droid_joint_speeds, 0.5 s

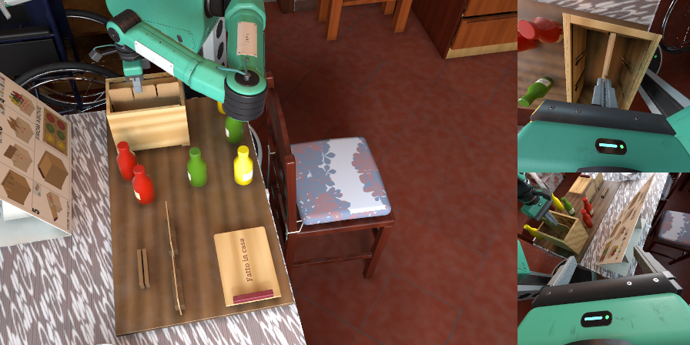R joints 26 64 20 125 -67 94 -13, 426 -343 378, 35 68 -64, 88 -48 -2, 110. L joints 93 24 -84 132 -83 93 49, 348 33 205, 0 -1 -100, -86 -50 1, 2. Torso joints 566. Base. Camera 1305 710 1281, -58 -19 -79, -33 94 2

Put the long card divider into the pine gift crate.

[0.01, 0.00, 0.00, 0.00, 0.00, 0.00, 0.00, 0.00, -0.15, 0.00, -0.22, 0.01, -0.30, -0.12, 0.00, 1.00, -0.002, 0.000, 0.000, 0.000]
